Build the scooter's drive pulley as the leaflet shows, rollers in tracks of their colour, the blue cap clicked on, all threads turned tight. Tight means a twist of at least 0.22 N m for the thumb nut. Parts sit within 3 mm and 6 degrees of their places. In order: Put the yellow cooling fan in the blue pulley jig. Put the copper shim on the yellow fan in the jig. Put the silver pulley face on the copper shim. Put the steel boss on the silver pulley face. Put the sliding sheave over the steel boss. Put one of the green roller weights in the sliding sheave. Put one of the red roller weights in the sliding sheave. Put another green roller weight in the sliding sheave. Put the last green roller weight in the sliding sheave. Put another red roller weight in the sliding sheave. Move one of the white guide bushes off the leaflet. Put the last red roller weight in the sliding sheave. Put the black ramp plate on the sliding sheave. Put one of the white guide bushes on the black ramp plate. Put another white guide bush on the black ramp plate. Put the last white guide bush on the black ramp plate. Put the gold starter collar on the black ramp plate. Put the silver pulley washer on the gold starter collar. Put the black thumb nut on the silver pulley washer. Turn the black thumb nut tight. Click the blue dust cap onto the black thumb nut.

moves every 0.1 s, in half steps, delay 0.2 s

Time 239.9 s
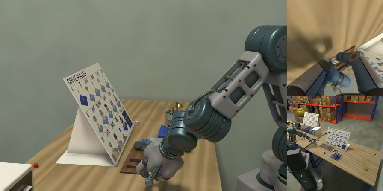C512 R507604478474570566475429566053t500529621i516500660m500600654r484500660e570510433

R497520501498502499500
R497536501496500499500
R500538500
R501528498
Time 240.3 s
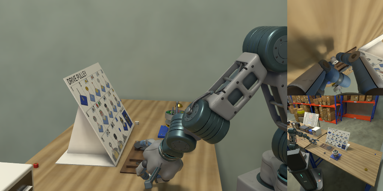C512 R506608479475571566475430567053t500529621i516500660m500600654r484500660e567511433

R500514500
hold
hold
hold
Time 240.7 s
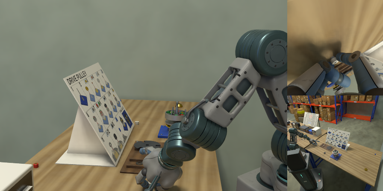C512 R506612479475572565474430567053t500529621i516500660m500600654r484500660e565512433

hold
Ri506500500r496500500
Rr494500500
Ri506500500r494500500
Rr497500500
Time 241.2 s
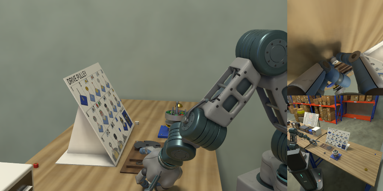C512 R506612479475572565474430567053t500529621i518500660m500600654r482500660e565512433

Ri501500499r499500499
Ri500500498r500500498
hold
hold
Ri500500499r500500499
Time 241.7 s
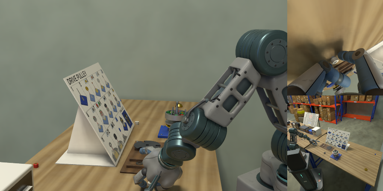C512 R506612478475572565474430567053t500529621i522500658m500600654r478500658e565512433

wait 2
R500494500
R500484500
R500458500
R500440500
R500454500
